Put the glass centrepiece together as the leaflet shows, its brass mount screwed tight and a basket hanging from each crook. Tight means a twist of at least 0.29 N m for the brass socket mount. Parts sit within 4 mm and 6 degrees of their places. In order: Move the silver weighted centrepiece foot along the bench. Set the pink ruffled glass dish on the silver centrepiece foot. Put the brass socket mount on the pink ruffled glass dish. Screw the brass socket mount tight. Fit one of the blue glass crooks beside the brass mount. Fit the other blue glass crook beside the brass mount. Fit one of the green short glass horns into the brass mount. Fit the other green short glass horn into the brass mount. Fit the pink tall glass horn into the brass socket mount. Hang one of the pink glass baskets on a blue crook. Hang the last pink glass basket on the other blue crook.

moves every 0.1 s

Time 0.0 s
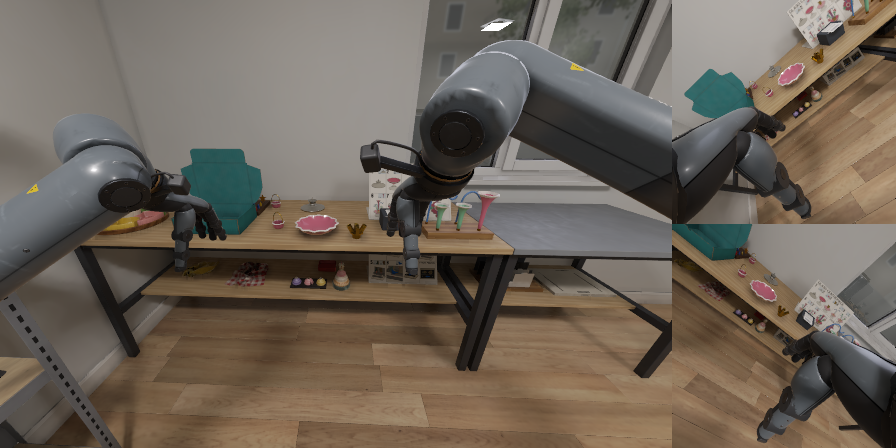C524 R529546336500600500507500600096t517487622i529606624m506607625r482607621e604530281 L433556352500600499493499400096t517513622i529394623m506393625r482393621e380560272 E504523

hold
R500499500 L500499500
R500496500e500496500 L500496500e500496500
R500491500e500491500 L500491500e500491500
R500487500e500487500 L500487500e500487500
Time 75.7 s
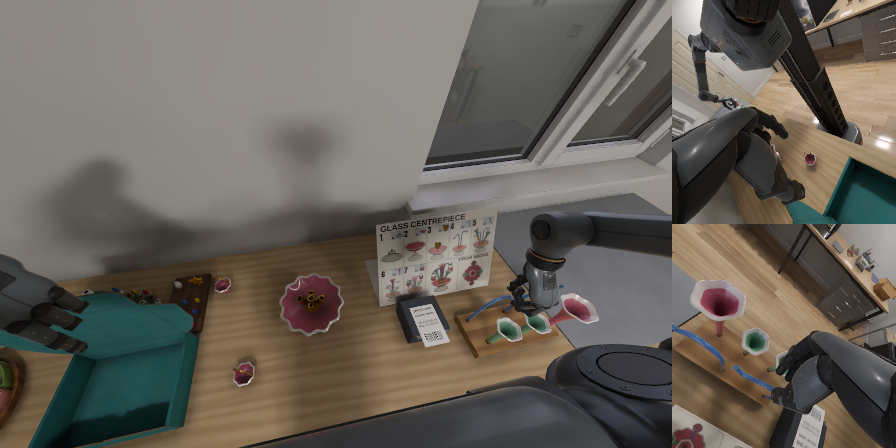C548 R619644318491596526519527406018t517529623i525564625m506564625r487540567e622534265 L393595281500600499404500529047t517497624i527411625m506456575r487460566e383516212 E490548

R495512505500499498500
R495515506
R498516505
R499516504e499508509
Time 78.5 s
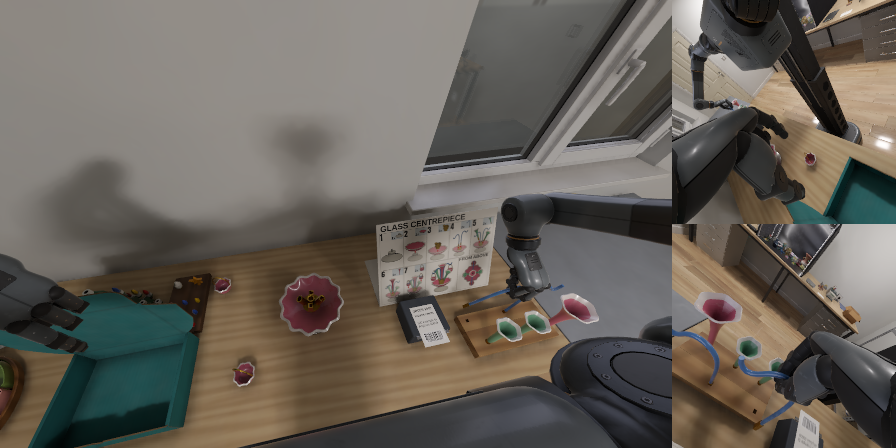C548 R617642321499600500521500402000t517542622i524551624m506549623r487540559e619543278 L393595281500600499404500529047t517497624i527411625m506456575r487460566e383516212 E490548

R495490499499502500500r500501498
R488479499499504500500
R473472498500510500500r500501499
R458469496499515500500
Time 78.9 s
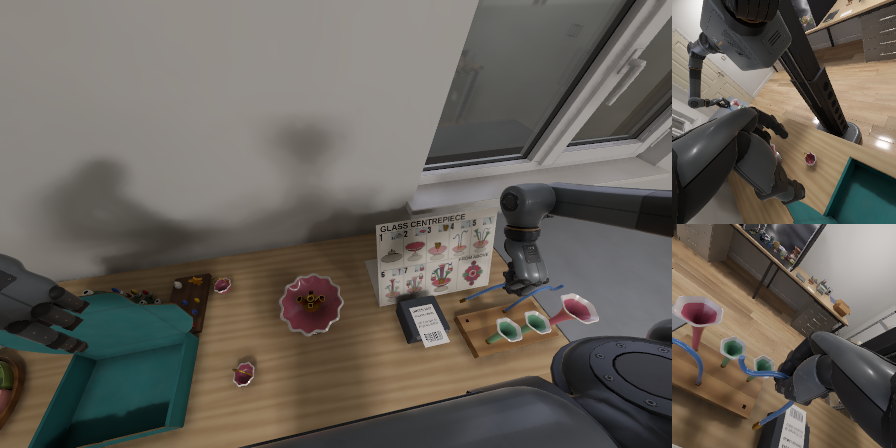C548 R609633320499600500511500401000t517542622i524551624m506549623r487542557e620540276 L393595281500600499404500529047t517497624i527411625m506456575r487460566e383516212 E490548

R447471495499519500500r500501499
R441475496499521500500r500501499
R439480496498522500500
R438482497498523500500
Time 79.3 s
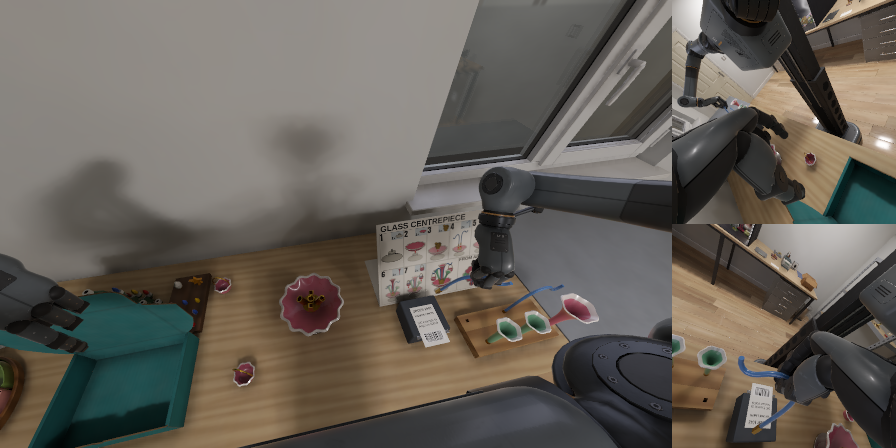C548 R583622318500600498479498402000t517542622i524551624m506549623r486543556e619538276 L393595281500600499404500529047t517497624i527411625m506456575r487460566e383516212 E490548

R438485496498523501500
R438486496499522501500
R436487496499523501500
R436489496499524501500e495503512
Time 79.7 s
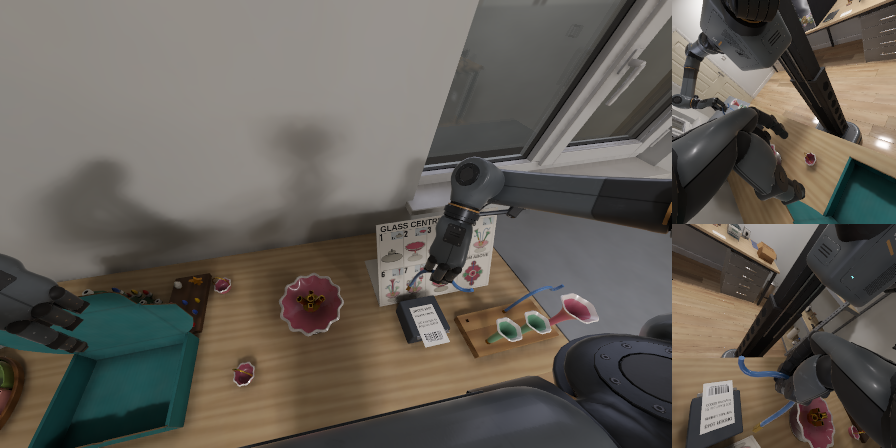C548 R556617317499600497447497415000t517542622i524551624m506549623r486543556e618540280 L393595281500600499404500529047t517497624i527411625m506456575r487460566e383517212 E490548

R435490496498524501500
R436491496499523501500
R436493496499523502500
R437494496499523502500
